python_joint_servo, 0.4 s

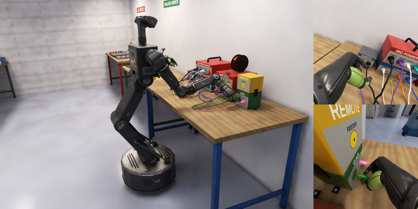R joints 30 13 3 77 -26 -77 98, 604 -436 859, 54 -3 -84, -7 -100 -1, 4, tips 15 33 124, 16 59 125, 7 46 62, -10 44 55, -22 42 50. L joints -5 41 26 122 59 -65 55, 462 352 1016, 42 -66 -62, -85 -53 -1, 19, tips 15 -23 124, 15 -70 126, 6 -43 74, -10 -40 66, -21 -39 60. Torso joints 447. Base. Camera -506 -1799 1457, 31 89 -34, 94 -34 -5
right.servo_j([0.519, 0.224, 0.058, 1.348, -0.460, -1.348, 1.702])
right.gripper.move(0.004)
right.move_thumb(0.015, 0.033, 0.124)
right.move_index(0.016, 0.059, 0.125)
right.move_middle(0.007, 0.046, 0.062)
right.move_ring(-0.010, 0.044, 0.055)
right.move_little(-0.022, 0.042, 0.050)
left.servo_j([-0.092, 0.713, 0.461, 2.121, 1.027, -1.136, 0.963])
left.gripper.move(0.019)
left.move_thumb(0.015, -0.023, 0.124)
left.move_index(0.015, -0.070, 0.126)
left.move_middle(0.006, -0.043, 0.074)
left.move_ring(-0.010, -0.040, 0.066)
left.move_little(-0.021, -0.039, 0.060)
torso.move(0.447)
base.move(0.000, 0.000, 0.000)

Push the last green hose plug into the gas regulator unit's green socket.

right.servo_j([0.505, 0.228, 0.062, 1.363, -0.444, -1.314, 1.696])
right.gripper.move(0.000)
right.move_thumb(0.017, 0.050, 0.118)
right.move_index(0.019, 0.043, 0.119)
right.move_middle(0.007, 0.045, 0.062)
right.move_ring(-0.011, 0.044, 0.055)
right.move_little(-0.022, 0.042, 0.051)
left.gripper.move(0.018)
left.move_thumb(0.015, -0.023, 0.125)
left.move_middle(0.006, -0.043, 0.073)
